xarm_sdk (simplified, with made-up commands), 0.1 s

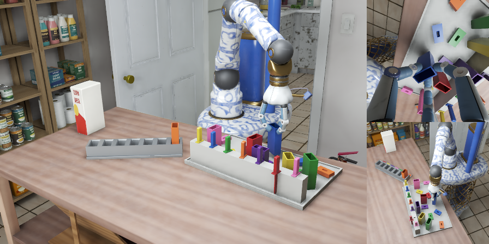R 357 361 1092, 0 0 -100, 99 -13 0, 26, tips 0 -22 146, 18 10 146, -17 10 146. Base. Camera 1477 826 1611, -74 -56 -38, -59 81 -4
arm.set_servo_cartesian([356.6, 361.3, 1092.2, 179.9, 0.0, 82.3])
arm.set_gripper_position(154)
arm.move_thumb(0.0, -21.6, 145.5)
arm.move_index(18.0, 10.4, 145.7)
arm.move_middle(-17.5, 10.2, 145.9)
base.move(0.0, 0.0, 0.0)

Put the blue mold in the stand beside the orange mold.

arm.set_servo_cartesian([357.3, 360.3, 1142.4, 180.0, 0.1, 82.2])
arm.set_gripper_position(66)
arm.move_thumb(0.0, -12.4, 142.0)
arm.move_index(6.0, 3.5, 139.9)
arm.move_middle(-5.4, 3.0, 139.9)
